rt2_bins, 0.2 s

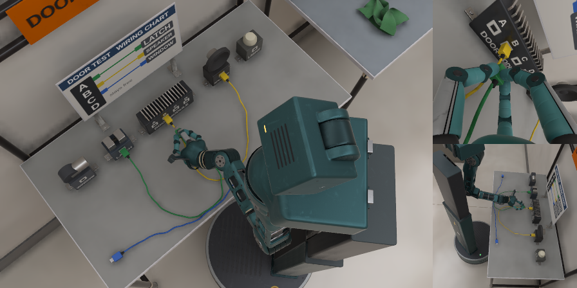R 364 -275 79, 58 -71 -39, -55 -70 46, 8, tips 0 -19 151, 0 0 149, -16 9 151. Base. Camera 168 225 1445, 5 -33 -94, -99 -11 -1

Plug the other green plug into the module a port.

0 156 135 124 127 127 145 224 128 128 128 128 128 128 128 127 128 128 128 128
